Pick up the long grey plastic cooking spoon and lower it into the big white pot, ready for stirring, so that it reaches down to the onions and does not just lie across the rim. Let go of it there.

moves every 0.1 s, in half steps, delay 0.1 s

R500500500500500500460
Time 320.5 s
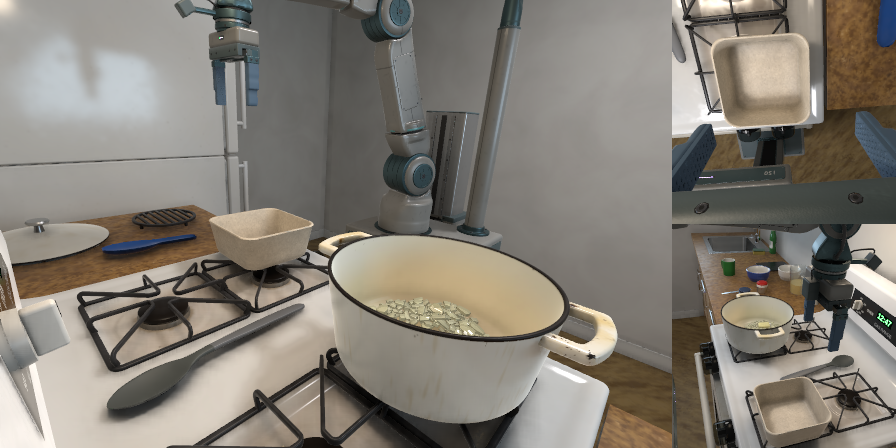C518 R446501432500600500429500571110e524446473

R503508492500500500460
R509518481500500500460
R513534465500498500470
R520550450
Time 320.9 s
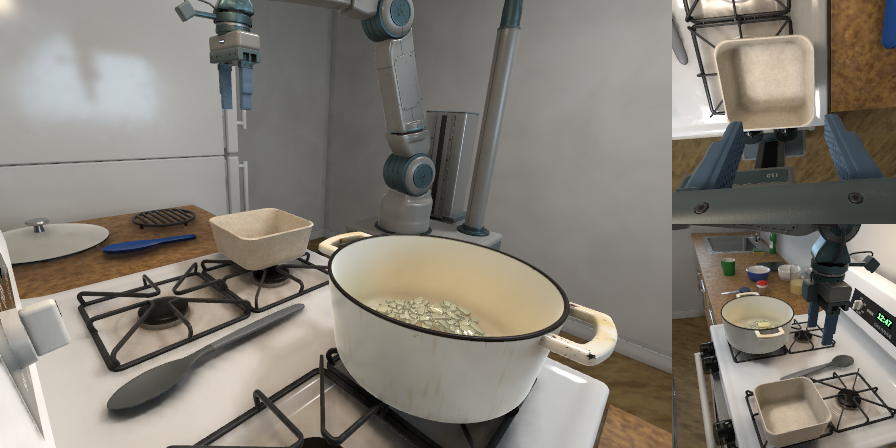C518 R448503429500600500429500571048e524446473

R525560440500496500500
R527564434
R529568431500496500500
R529568431
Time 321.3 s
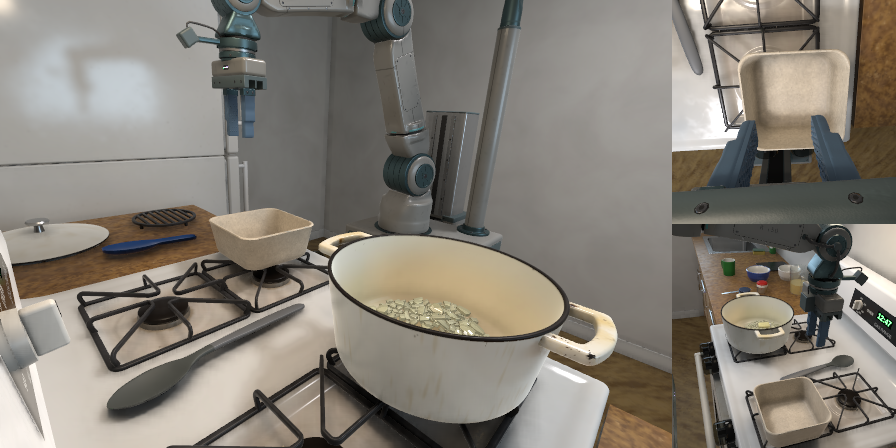C518 R452515417500600500428500569042e523447469

R529568431500496500500
R529568431
R529568431498496500500
R527566432
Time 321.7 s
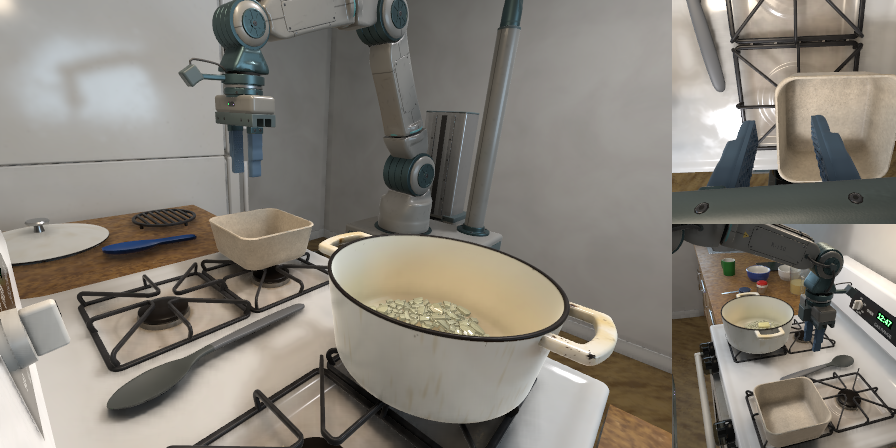C518 R459532400500600500426500567042e520450462

R527568434500498500500
R527570434500496500500
R529570433
R527572436498496500500
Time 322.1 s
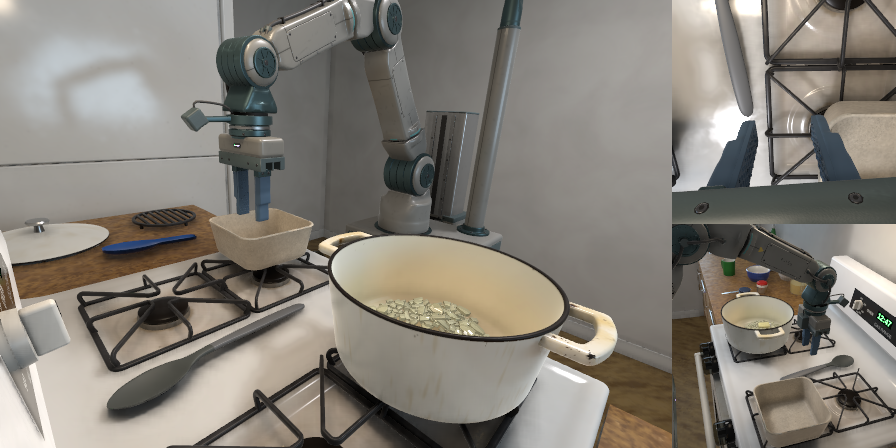C518 R464545387500600500424500565042e515455452

R523572440500496500500
R520572448500496500500
R517562463498496500500
R510548477498496500500
